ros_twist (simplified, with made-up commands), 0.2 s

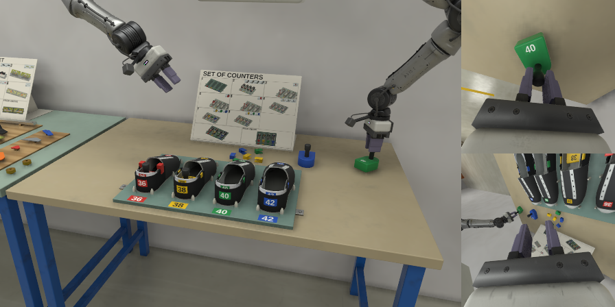R 161 -204 309, 0 70 -71, 0 -71 -70, 27. L -93 421 82, 0 0 -100, -97 -25 0, 20. Base. Camera 1134 217 538, -89 -22 -39, -24 97 2

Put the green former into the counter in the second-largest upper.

right_twist: {linear: {x: 0.000, y: 0.000, z: 0.000}, angular: {x: 0.00, y: 0.00, z: 0.00}}
right_gripper: {position: 0.027}
left_twist: {linear: {x: 0.001, y: -0.002, z: 0.078}, angular: {x: 0.00, y: 0.00, z: 0.00}}
left_gripper: {position: 0.000}
cmd_vel: {linear: {x: 0.000, y: 0.000}, angular: {z: 0.00}}
